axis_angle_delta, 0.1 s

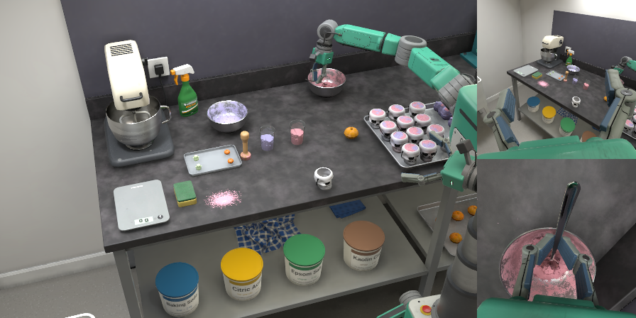R 323 -849 90, 20 11 -97, 49 -87 0, 8. L 395 144 466, 60 -80 -7, -73 -58 35, 116. Base. Camera 978 1113 1322, -12 -77 -63, -98 19 -4

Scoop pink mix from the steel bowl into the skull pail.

right position: -0.1 0.0 0.6; rotation: -0.52 0.85 0.00 8.1; gripper: 0.0
left position: 0.0 0.0 0.0; rotation: -0.91 -0.32 -0.25 0.1
base: 0.0 0.0 0.0
